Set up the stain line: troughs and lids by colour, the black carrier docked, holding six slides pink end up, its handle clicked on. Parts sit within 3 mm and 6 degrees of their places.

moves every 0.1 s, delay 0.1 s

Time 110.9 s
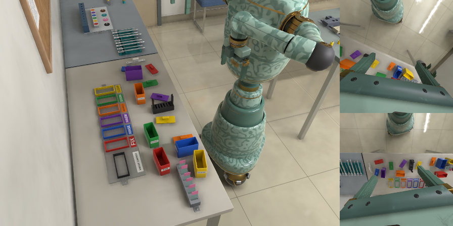C546 R511649560501600501552500414110e510610630 L567685492501600501552501414110e623636448

hold
L501499501
L501500503502499500500
L500501507504498501500
L499501512507497501500e501503499
L500502516511495500500e502504499
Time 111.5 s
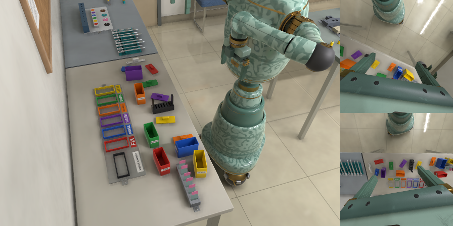C546 R511649560500600501552500414110e510610630 L567685493500600503553502415110e623637448

L500501521514492500500e504506498
L499500525517490500500e505510497
L498497529520488500500e505512497
L498493533524485499500e508513496
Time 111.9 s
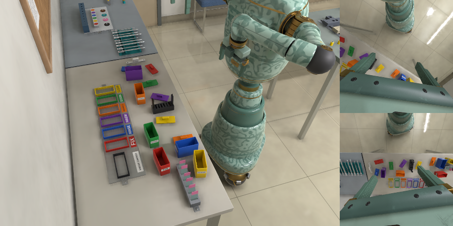C546 R511649560500600501552500414110e510610630 L566686502498597522561519423110e624639447

L497488536527483497500e507514497
L495483537530480494500e507515497
L492476536533477492500e510515497
L489468534537474489500e512517497
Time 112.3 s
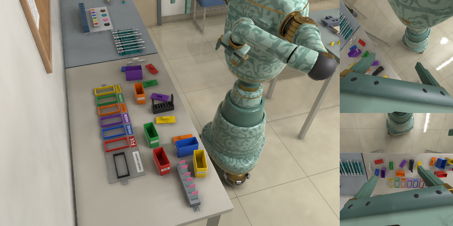C546 R511649560500600501552500414110e510610630 L564681516493583555578539452110e627645446

L486460528540472485500e514517497
L482455520542470481500
L476450509545469478500
L471450495548468474500
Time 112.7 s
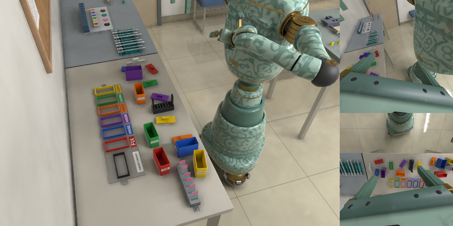C546 R511649560500600501552500414110e510610630 L558666527477547585594532509110e632651445

L466452480550468470500
L463458465552468467500
L461469451554468465500
L462483438556468464500
